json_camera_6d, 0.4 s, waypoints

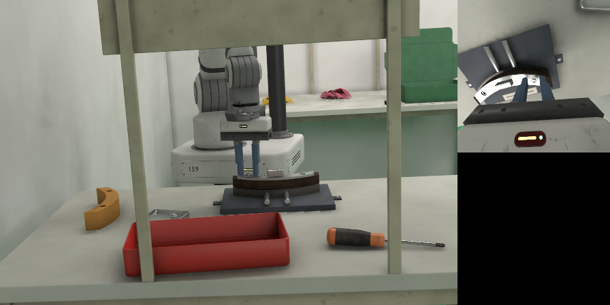R 45 40 1408, 6 97 21, -97 0 26, 24. Camera 1255, -6 -98 -21
{"arm": {"position": [0.045, 0.040, 1.408], "rotation": [-0.252, 0.223, -0.942, -0.966, 0.001, 0.258], "gripper": 0.024}}

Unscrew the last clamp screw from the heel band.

{"arm": {"position": [0.045, 0.040, 1.408], "rotation": [-0.723, 0.190, -0.665, -0.689, -0.120, 0.715], "gripper": 0.024}}
